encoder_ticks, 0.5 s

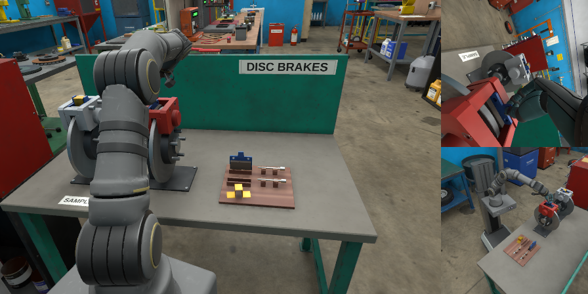R joints -23 31 -8 66 48 67 -109, 539 273 1050, 35 16 -92, -26 96 6, 1, tips 13 32 104, 17 45 106, 5 46 105. Torso joints 497. Base. Camera -144 -254 1350, 79 34 -50, 38 -92 -3
1792,2399,1961,2801,2599,2813,813,1,13,32,104,17,45,106,5,46,105,497,0,0,2048

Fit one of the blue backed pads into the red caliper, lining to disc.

1792,2399,1961,2802,2599,2813,812,16,13,24,104,18,54,105,5,53,105,497,0,0,2048
